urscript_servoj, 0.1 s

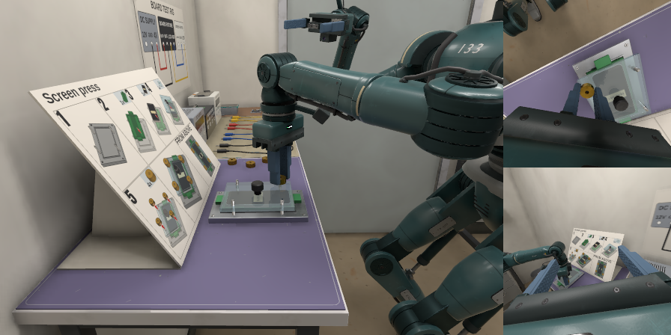R joints 57 34 -16 136 -126 75 22, 438 -96 343, 76 65 -7, 65 -75 13, 110. L joints 86 34 -79 86 -93 99 -167, 516 165 51, -1 0 -100, 62 78 -1, 25. Torso joints 278. Base. Camera 543 748 304, 5 -93 -37, -100 -4 -4
servoj([1.0023, 0.5878, -0.2873, 2.3823, -2.2021, 1.3052, 0.3765]) # right
rq_move(0) # right
servoj([1.5014, 0.5879, -1.3795, 1.4968, -1.6304, 1.7252, -2.9126]) # left
rq_move(198) # left
set_torso([0.278])
set_base([0.000, 0.000, 0.0000])

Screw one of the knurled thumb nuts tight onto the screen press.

servoj([1.4984, 0.5858, -1.3747, 1.4949, -1.6324, 1.7258, -2.6951]) # left
rq_move(175) # left
set_base([0.000, 0.000, 0.0001])
